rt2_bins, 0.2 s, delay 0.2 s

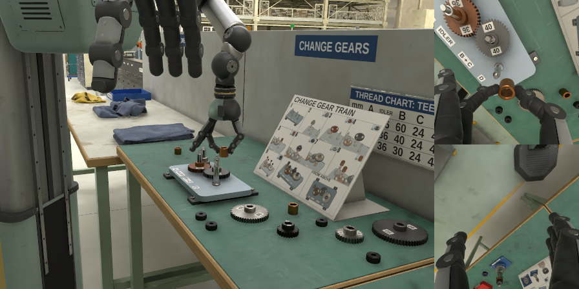R 376 -396 422, 0 0 -100, 0 100 0, 126, tips 0 -75 145, 23 74 147, 0 74 147, -23 74 147. L 248 356 142, 0 0 -100, 100 4 0, 19, tips 0 20 144, 23 -87 141, 0 -17 145, -23 -86 142. Base. Camera 553 -763 450, -27 93 -25, 96 28 2

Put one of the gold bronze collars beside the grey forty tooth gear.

0 128 128 128 128 128 128 0 128 128 128 128 128 128 128 128 128 128 128 128 123 129 126 129 130 169 246 128 128 128 128 128 128 128 128 128 128 128 128 128 128 128
